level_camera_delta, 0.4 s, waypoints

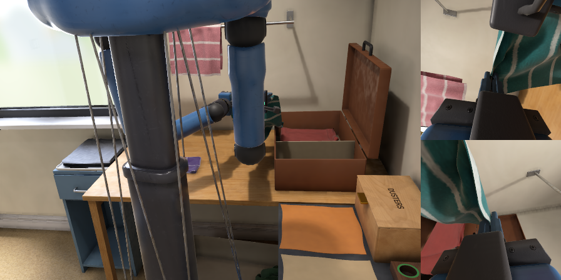R 222 449 1540, 50 1 86, 1 -100 1, 6. L 72 450 1565, 40 2 92, 0 100 -2, 6. Base. Camera 1516, -3 38 92, 100 8 0

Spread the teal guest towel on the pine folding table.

R492517481478498504499 L493516481479499504499 B500500500
